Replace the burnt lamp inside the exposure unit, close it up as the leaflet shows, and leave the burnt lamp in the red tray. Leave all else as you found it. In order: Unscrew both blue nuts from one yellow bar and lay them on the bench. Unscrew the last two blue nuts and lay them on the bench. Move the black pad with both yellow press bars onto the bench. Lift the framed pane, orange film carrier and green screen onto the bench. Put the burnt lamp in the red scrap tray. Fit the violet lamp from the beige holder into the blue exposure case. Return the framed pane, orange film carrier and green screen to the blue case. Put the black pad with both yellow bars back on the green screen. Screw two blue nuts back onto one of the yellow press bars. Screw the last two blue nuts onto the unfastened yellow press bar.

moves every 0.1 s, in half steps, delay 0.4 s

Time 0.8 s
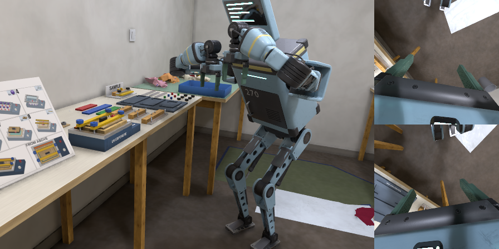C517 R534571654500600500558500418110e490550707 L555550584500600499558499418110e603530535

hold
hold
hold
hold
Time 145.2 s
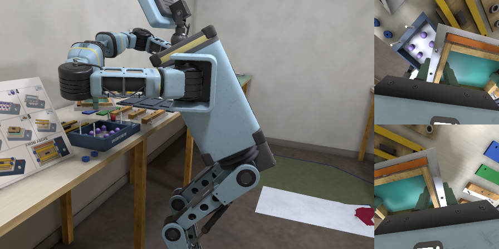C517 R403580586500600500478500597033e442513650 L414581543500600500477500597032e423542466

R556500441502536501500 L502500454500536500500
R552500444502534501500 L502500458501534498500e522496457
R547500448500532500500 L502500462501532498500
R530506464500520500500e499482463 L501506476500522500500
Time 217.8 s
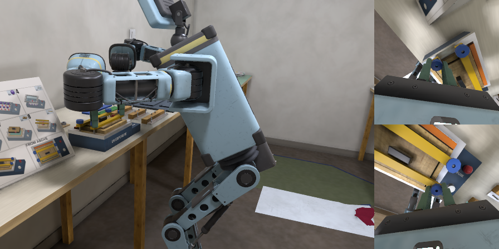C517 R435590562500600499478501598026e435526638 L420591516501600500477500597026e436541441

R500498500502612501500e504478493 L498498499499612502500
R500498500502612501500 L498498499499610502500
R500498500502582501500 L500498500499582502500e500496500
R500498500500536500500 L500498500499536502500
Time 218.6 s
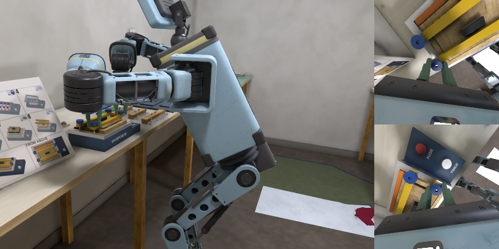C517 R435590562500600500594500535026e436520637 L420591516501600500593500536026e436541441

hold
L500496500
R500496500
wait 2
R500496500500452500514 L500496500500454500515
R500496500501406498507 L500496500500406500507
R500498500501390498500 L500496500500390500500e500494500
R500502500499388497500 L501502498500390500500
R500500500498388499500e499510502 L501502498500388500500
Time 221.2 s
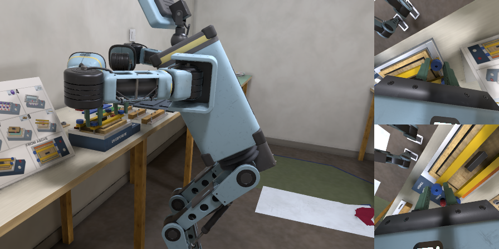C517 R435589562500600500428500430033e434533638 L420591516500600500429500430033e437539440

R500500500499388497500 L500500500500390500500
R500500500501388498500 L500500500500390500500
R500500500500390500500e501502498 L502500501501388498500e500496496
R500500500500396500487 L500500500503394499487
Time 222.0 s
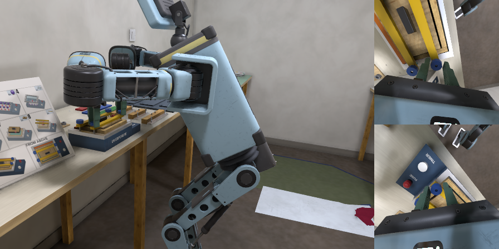C517 R435589562500600500577500437027e433536638 L420590516500600500579500438026e437538441

R500500500500612500494e502486501 L500500500499612502494
R500500500500612500500 L501500498500612500500
R500500500501610503500 L501500498499612502500
R500500500501610503500 L501500498499612502500e501502498
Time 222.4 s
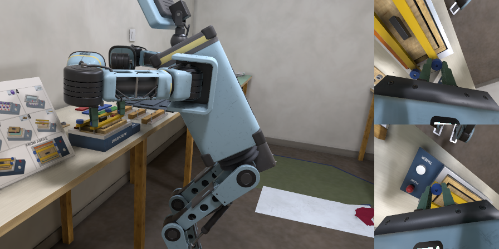C517 R435589562500600500528500404025e433535638 L420590516500600500530500404025e436538441

R500500500500612500500 L501500498499612502500
R500500500500612500500 L501500498499610502500
R500500500500612500500e503486499 L501500498499610502500e501500498
R500500500502612501500 L501500498499612502500
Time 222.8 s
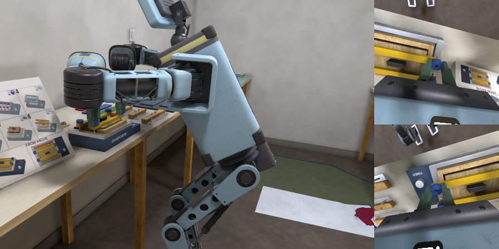C517 R435589562500600500446500416024e434533638 L420590516500600500447500415024e436539441

R500500500502612501500 L501500498499612502500
R500500500501612503500 L501500498499612502500e500498500
R500500500501610503500 L501500498498612504500
R500500500502610501500e501484498 L501500498498612504500
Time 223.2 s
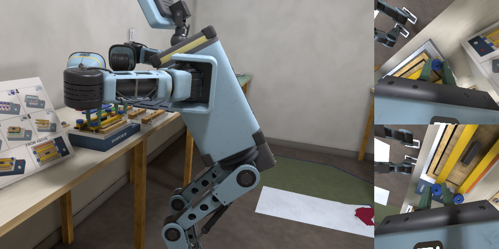C517 R435589562500600500401500486024e434531639 L420591517500600501401501484024e436540441

R500500500502612501500 L499500497499612502500
R500500500502612501500 L499500497499610502500
R500500500502612501500 L499500497499610502500e501496498
R500500500502612501500 L498500499499612502500
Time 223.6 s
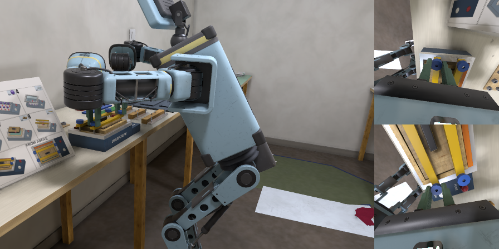C517 R435590562500600499431501573024e434529639 L420591516501600500431500572024e436540441

R500500500504612502500 L498500499501612503500
R500500500504610502500e502480492 L498500499501612503500
R500500500502610501500 L500500500501612503500
R500500500500612500500 L500500500501610503500e502500496
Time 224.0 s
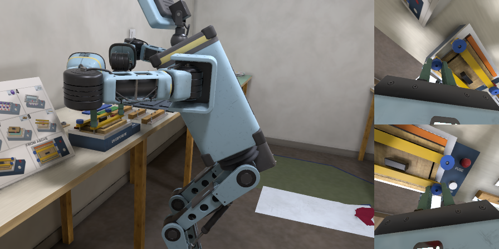C517 R435590562500600499500501600024e435526638 L420591516501600500498500600024e436541441

R500500500500612500500 L500500500499610502500
R500500500502582501500 L500500500499582502500
R500500500502536501500 L500500500500536500500
R500500500500508500500
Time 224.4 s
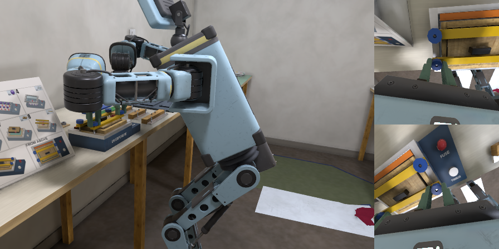C517 R435590562500600500575500566024e435523638 L420591516500600500574500567024e436542441

hold
hold
hold
hold
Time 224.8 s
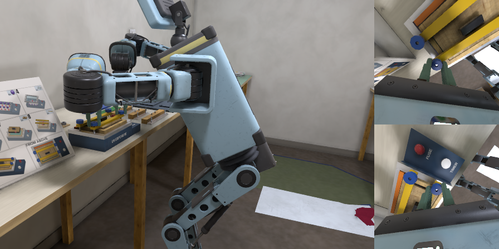C517 R435590562500600500594500534024e435521637 L420591516501600500593500536024e436542441

R500502500 L500502500
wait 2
R500502500500454500514e500500500 L500502500500454500515e502494496
R500502500500408500509 L500502500500408500509
R500502500501392498500 L500502500500392500500
R500500500499392497500 L500500500500392500500e501496498
R500500500498392499500 L500500500500392500500
R500500500500390500500 L500500500500392500500
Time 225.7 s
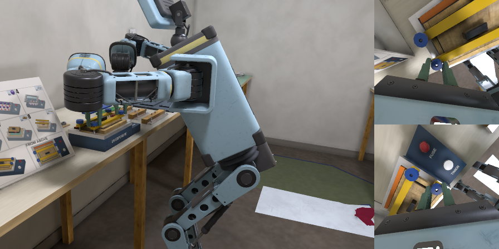C517 R435590562500600500577500564033e435522637 L420591516500600500576500566037e436541441

R500500500500390500500e499508502 L500500500500392500500
R500500500500392500500 L500500500500390500500e500492500
R500500500500392500500 L500500500500390500500
R501500498498392499500 L500500500502392501500
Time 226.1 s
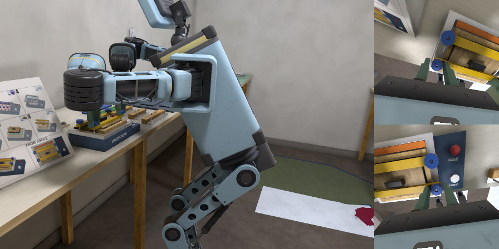C517 R435590562500600500504500600033e435526638 L420591516500600500503500600033e436541441

R500500500499392497500 L500500500503392499500
R500500500501390498500 L500500500501392498500e499494502
R500500500500390500500 L500500500501392498500
R500500500500392500500e499506502 L500498500500390500500
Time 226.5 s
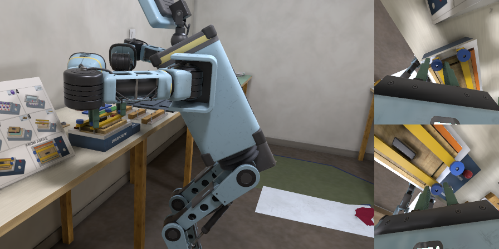C517 R435590562500600499422500562033e434528638 L420591516500600500421500561033e436541441

R500500500500392500500 L500500500500390500500
R501500498498392499500 L500500500500392500500
R500500500499392497500e500508500 L500500500501392498500e500494500
R500500500501390498500 L500500500501392498500
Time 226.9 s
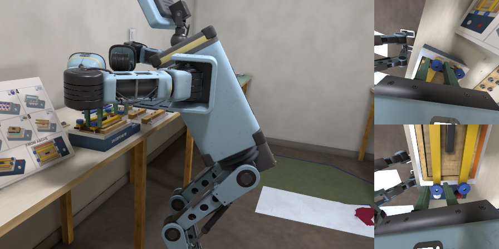C517 R435590562500600500400500494033e434531638 L420591516500600500400500492033e437540441

R500500500500390500500 L500500500500392500500
R500500500500392500500 L500500500500392500500e499494502
R500500500500392500500 L500500500501390498500
R500500500501392498500e499504502 L500500500503390499500
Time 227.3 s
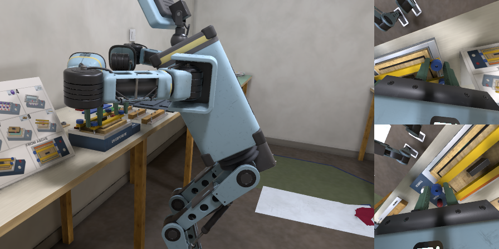C517 R435590562500600500437500422033e434533638 L420591516500600500438500421033e436540441

R500500500501392498500 L500500500502392501500
R500500500500406500487 L500500500500408500487
R500500500500482500500 L500500500500484500500
R500500500500566500500e502492501 L500500500500566500500e499496502
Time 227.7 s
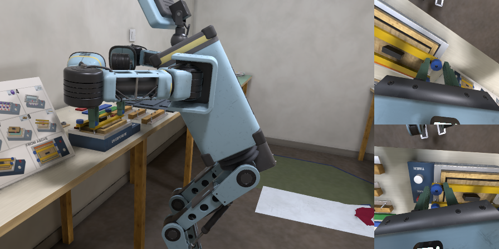C517 R435590562500600500515500401033e433535638 L420591516500600500517500402033e436539441

R501500498500604500500 L500500500500602500500
R500500500500610500500 L500500500499608502494
R500500500499608502494 L500500500499608502500
R500500500501608503500e502488501 L500500500499610502500e499496502
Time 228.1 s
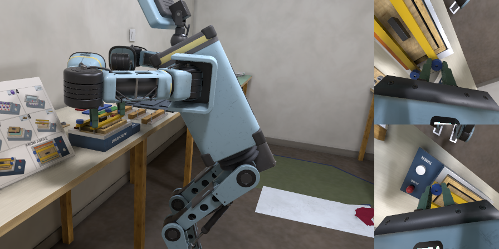C517 R435590562500600500530500404024e433535638 L420591516500600500531500405025e436539441

R500500500502610501500 L501500498499610502500
R500500500502610501500 L501500498499608502500
R500500500502608501500e501486498 L501500498499608502500
R500500500502608501500 L501500498499610502500
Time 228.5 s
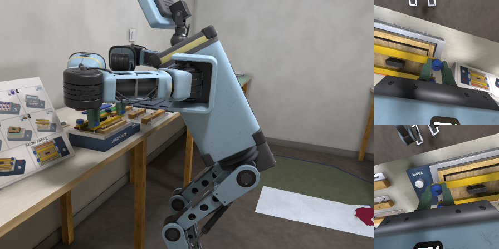C517 R435590562500600500449500414024e434534639 L420591516500600500450500413024e436540441

R500500500502608501500 L500500500499610502500e498500504
R500500500502610501500 L500500500499608502500
R500500500502610501500 L501500498498608504500
R500500500502608501500e502484496 L501500498498610504500e500498500
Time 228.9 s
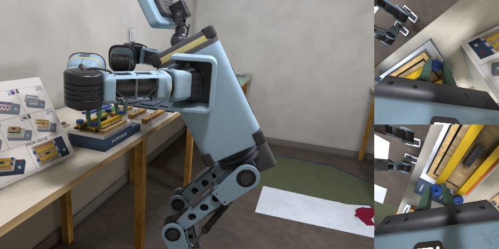C517 R435590562500600499400500490024e434531639 L420591516501600501401501489024e437541440

R502500501502608501500 L500500500499610502500
R502500501502610501500 L500500500499608502500
R502500501502610501500 L500500500499608502500e499496502
R502500501504608502500 L501500498499608502500
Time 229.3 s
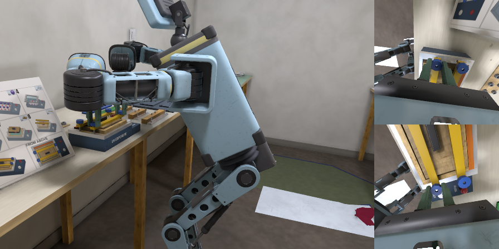C517 R435590562500600499419501559024e434529639 L420591516501600500419500558024e436541441

R502500501504608502500 L501500498501608503500
R502500501502608501500e502484492 L500500500501610503500
R502500501502608501500 L500500500499610502500
R502500501502608501500 L500500500499608502500e500496500
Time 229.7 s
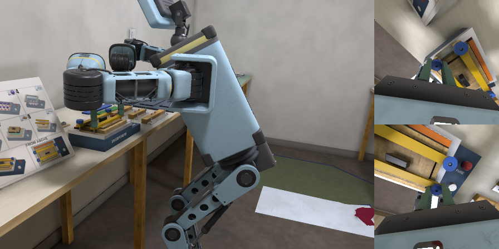C517 R434590562500600499490501599024e435527638 L420591516501600500488500599024e436541441

R502502501502610501500 L500500500499608502500
R500502500503602499500e502484492 L501500498499602502500
R500502500503562499500 L501500498500564500500
R500500500500476500500 L500500500500476500500
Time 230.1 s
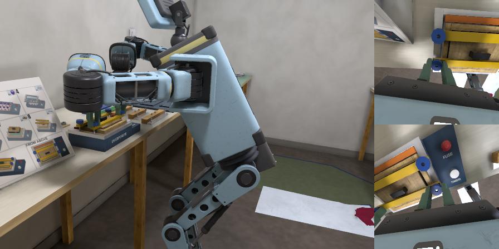C517 R435590562500600499566501575024e435524638 L420591516500600500565500576024e436541441

hold
hold
hold
hold
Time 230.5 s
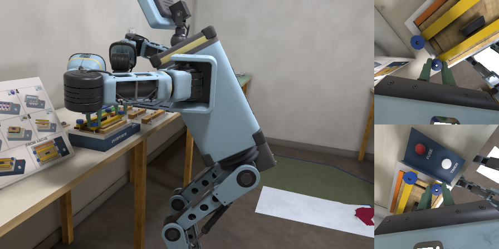C517 R435590562500600500588500547024e435522638 L420591516500600500587500549024e436542441

R500500500500460500514
R500500500500420500509
R500500500498406499500
R500500500501406498500
R500500500500406500500e498510499
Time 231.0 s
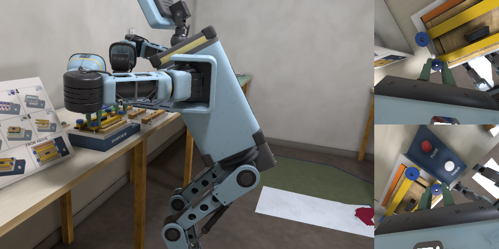C517 R435590562500600500572501569037e435523638 L420591516500600500584500554024e436542441

R500500500500406500500
R500500500501406498500
R500500500501418498487
R500500500500486500500e501496503
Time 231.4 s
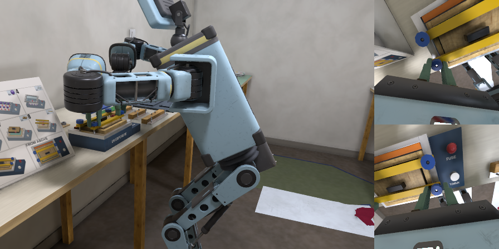C517 R435590562500600500518500598033e435526638 L420591516500600500584500554024e436542441

R500500500499558502500
R500500500499588502500
R500500500500590500500
R500500500500568500492
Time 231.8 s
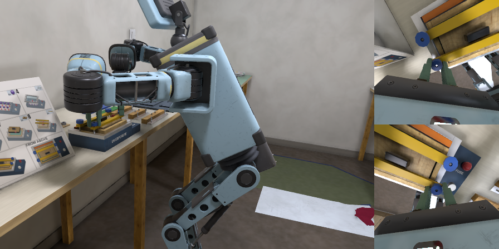C517 R435590562500600500472500596026e434528638 L420591516500600500584500554024e436542441

R500500500500546500500
R500500500500494500500
hold
hold
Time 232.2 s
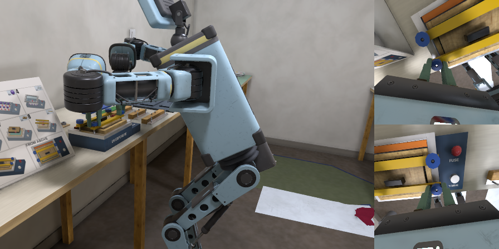C517 R435590562500600500531500595026e435526638 L420591516500600500584500554024e436542441

hold
R500500500500500500504
R500500500500500500514 L500500500500500500514
R500500500500500500513
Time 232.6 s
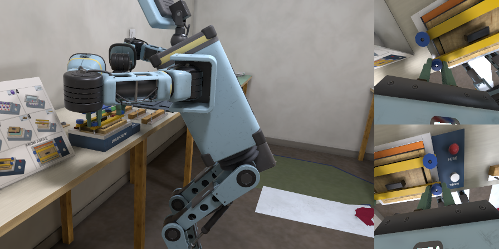C517 R435590562500600500529500596025e435527638 L420591516500600500584500554024e436542441

hold
hold
R500498500 L500498500
R500482500 L500484500
R503462504500500500505 L501464498500500500505
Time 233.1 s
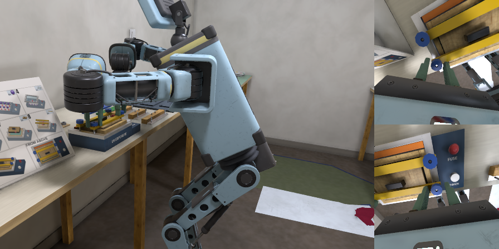C517 R435590562500600500529500596038e435527638 L420591516500600500584500554038e436542441

R513442514 L506442489
R525430526500500500511 L509428478500500500509
R535424536 L514422469
R540426541500500500503 L514424464500500500503
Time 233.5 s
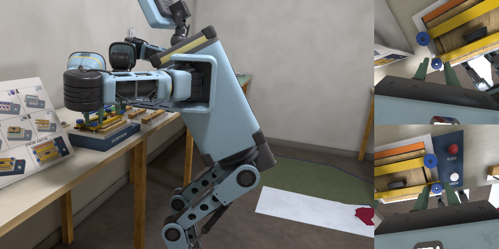C517 R435584562500600500529500596043e435524639 L420586516500600500584500554043e436540441

R533440535e526462532 L512438468e522468480
R526456527 L509454478
R518470518 L506470485
R510482512 L503482490
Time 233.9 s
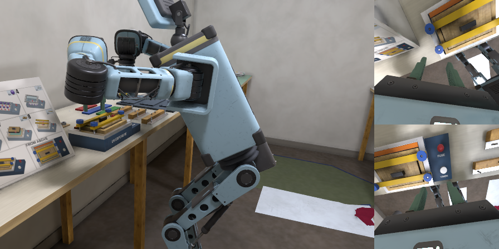C517 R443568570499600499529501596053e440516646 L423569509499600500584500554053e440533437

R506490505 L501490494
R503494504 L499494497
hold
L500500500
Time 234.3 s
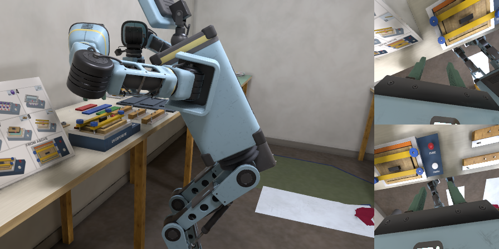C517 R446562574500600499529501596053e444511651 L424563506500600500584500554053e443530434

R500500500
hold
hold
hold
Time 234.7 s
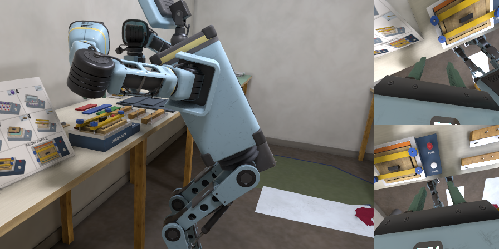C517 R446561574500600499529501596053e444511651 L424562506500600500584500554053e443529434

hold
hold
hold
hold
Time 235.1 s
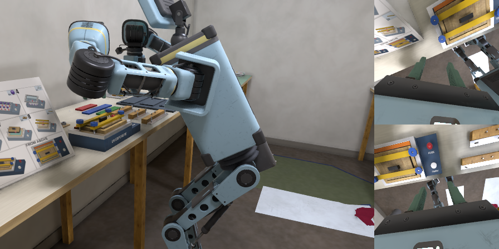C517 R447561574500600499529501596053e444511651 L424562506500600500584500554053e443529434

hold
hold
hold
hold
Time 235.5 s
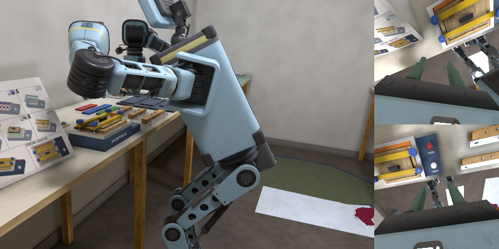C517 R447561574500600499529501596053e444511651 L424562506500600500584500554053e443529434

done
